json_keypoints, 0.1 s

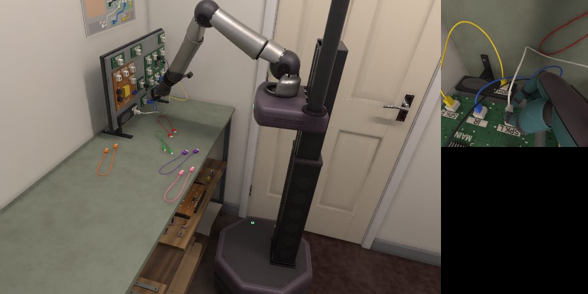R 664 -295 1018, 69 -72 -5, -1 5 -100, 1, tips 17 36 125, 16 59 125, 7 45 63, -10 43 56, -22 42 51. Base. Camera 144 1252 1667, 9 -84 -53, -99 -15 7
{"arm": {"points": [581.6, -208.2, 1023.6, 664.3, -295.6, 1028.5, 664.0, -294.5, 1007.8], "thumb": [17.3, 36.0, 124.8], "index": [15.7, 58.8, 125.5], "middle": [6.8, 44.7, 62.8], "ring": [-10.0, 43.2, 55.9], "little": [-22.1, 42.1, 50.7]}, "base": [0.0, 0.0, 0.000]}

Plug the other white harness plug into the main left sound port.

{"arm": {"points": [581.7, -208.8, 1023.8, 664.4, -296.2, 1028.5, 664.1, -295.2, 1008.5], "thumb": [17.3, 49.0, 119.8], "index": [17.5, 46.4, 121.2], "ring": [-10.0, 43.4, 55.8], "little": [-21.7, 42.1, 50.6]}, "base": [0.1, 0.0, 0.000]}
